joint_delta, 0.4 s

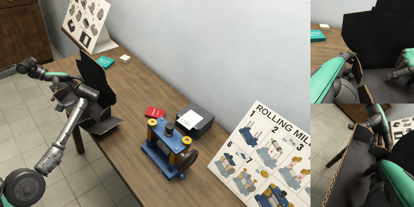R joints 67 20 -40 75 69 -80 -51, 620 -49 837, 15 -2 -99, 14 99 1, 53, tips 12 0 125, 14 92 126, 6 44 66, -10 41 59, -21 41 53. L joints 37 33 -23 103 56 -50 47, 605 86 852, 8 -79 -61, -100 -8 -4, 96, tips 12 35 108, 21 -131 106, 4 -127 110, -12 -88 120, -23 -85 110. Torso joints 169. Base. Camera 377 -727 1559, 49 53 -69, 78 -62 7

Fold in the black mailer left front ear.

R494497496482498507488497t502502500i501499500m500500502r500501502l500500501 L511490496492488488522500t502484510i500512507m500505502r499465490l494466481 T499 B500500500
